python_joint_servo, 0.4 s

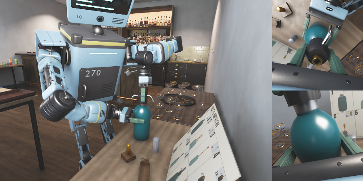R joints 79 13 -122 109 -47 -73 111, 383 97 125, 75 65 -7, 66 -76 -1, 94. L joints 125 30 -107 121 -84 75 -43, 378 93 238, 1 0 -100, -74 68 -1, 51. Torso joints 456. Base. Camera 917 -438 480, -72 64 -26, 66 75 2
right.servo_j([1.381, 0.231, -2.129, 1.908, -0.828, -1.268, 1.936])
right.gripper.move(0.094)
left.servo_j([2.179, 0.516, -1.865, 2.118, -1.475, 1.313, -0.756])
left.gripper.move(0.051)
torso.move(0.456)
base.move(0.000, 0.000, 0.000)

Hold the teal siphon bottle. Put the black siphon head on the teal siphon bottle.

right.servo_j([1.379, 0.229, -2.131, 1.903, -0.828, -1.263, 1.938])
right.gripper.move(0.084)
left.servo_j([2.141, 0.516, -1.838, 2.105, -1.483, 1.343, -1.588])
left.gripper.move(0.042)
torso.move(0.457)
